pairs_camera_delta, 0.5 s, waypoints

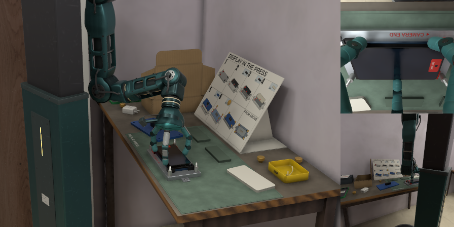R -4 130 1675, -2 94 34, 19 -33 93, 102, tips 0 -61 153, 53 31 153, -47 27 153. Base. Camera 731, 2 -94 -34

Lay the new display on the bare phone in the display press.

position x=+0 y=+7 z=+3 rotation rx=-0.2 ry=+0.2 rz=-0.4 grip=-3 thumb thumb_x=+0 thumb_y=+0 thumb_z=+0 index index_x=+0 index_y=+0 index_z=+0 middle middle_x=-1 middle_y=+1 middle_z=+0
